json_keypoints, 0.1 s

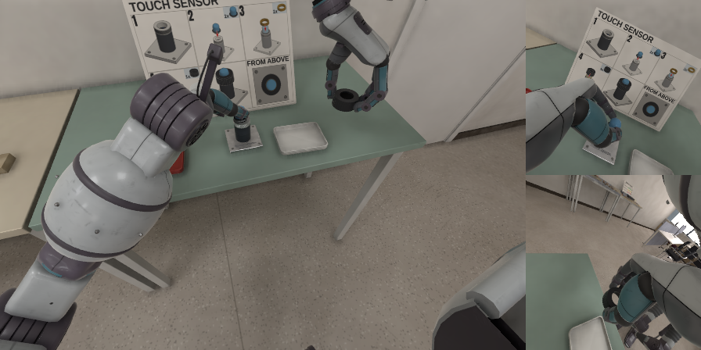R 558 -407 146, 1 0 -100, -85 -52 0, 44, tips 23 24 154, 30 87 155, 5 89 153. L 686 -186 98, 15 -76 -63, -94 -31 14, 10, tips 23 -36 153, 24 -77 154, 9 -55 79. Base. Camera 244 -34 442, 54 -28 -79, -46 -89 0
{"right": {"points": [557.2, -407.5, 266.2, 585.0, -390.8, 146.4, 530.7, -424.2, 146.1], "thumb": [22.5, 24.1, 153.5], "index": [30.2, 87.3, 154.6], "middle": [5.5, 89.3, 153.4]}, "left": {"points": [667.3, -95.2, 174.4, 671.8, -190.8, 100.4, 699.9, -181.5, 96.1], "thumb": [22.7, -35.9, 152.7], "index": [23.5, -77.3, 154.3], "middle": [9.0, -55.2, 79.4]}, "base": [0.0, 0.0, 0.000]}

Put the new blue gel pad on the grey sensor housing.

{"right": {"points": [557.5, -407.2, 266.3, 579.0, -394.3, 146.4, 537.1, -420.1, 146.2], "thumb": [23.6, 42.9, 150.4], "index": [29.4, 78.5, 153.1], "middle": [6.0, 81.5, 151.0]}, "left": {"points": [657.0, -98.5, 171.3, 673.4, -190.3, 95.1, 692.3, -184.0, 94.2], "thumb": [21.9, -43.3, 151.0], "index": [24.4, -70.3, 152.4]}, "base": [0.1, 0.0, 0.000]}
